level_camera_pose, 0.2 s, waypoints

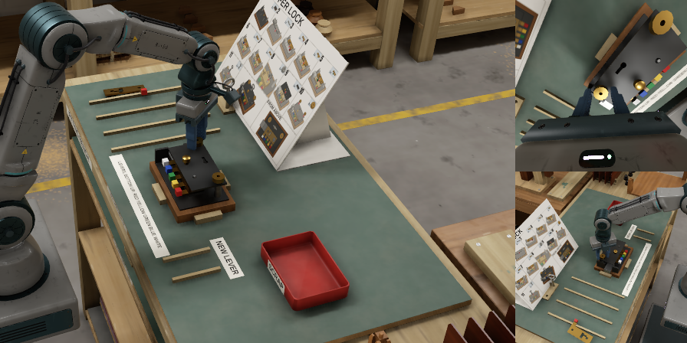R -71 1123 1559, 0 100 0, -41 0 -91, 35. Base. Camera 2104, 4 61 79, 100 -6 0
R482781640500600500459500409035 B500500500

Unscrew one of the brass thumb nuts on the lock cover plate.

R483781640500600500418500443035
